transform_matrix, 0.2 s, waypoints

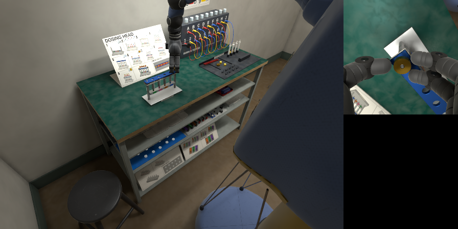R 716 -96 940, -1 0 -100, -71 71 0, 26, tips 0 -25 159, 15 23 160, -15 23 160. Base. Camera 26 554 1474, 54 -49 -68, -67 -74 -1
matrix: -0.709 -0.705 -0.006 0.716 -0.705 0.709 -0.002 -0.096 0.006 0.003 -1.000 0.940; gripper: 0.026; thumb: 0.000 -0.025 0.159; index: 0.015 0.023 0.160; middle: -0.015 0.023 0.160
base: 0.000 0.000 0.000

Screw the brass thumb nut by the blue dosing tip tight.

matrix: -0.361 -0.933 -0.006 0.716 -0.933 0.361 -0.003 -0.096 0.005 0.005 -1.000 0.940; thumb: 0.000 -0.026 0.159; index: 0.015 0.024 0.160; middle: -0.015 0.023 0.159
